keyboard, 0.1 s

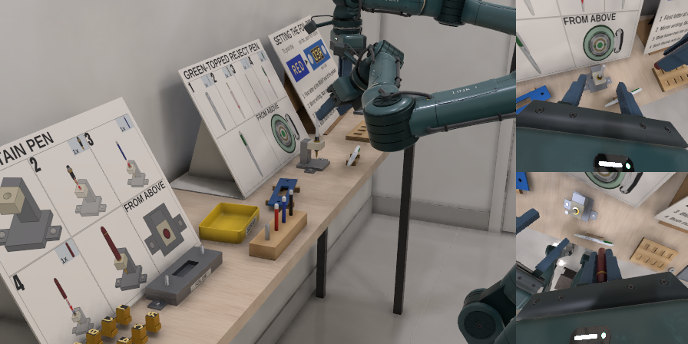R 204 392 1702, 0 100 0, -19 0 98, 15. L 166 435 1603, -45 69 57, 78 0 62, 56. Camera 579, 0 34 94, 100 0 0

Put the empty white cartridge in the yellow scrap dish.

R> d9 w9 x1 L> a5 f3 w6
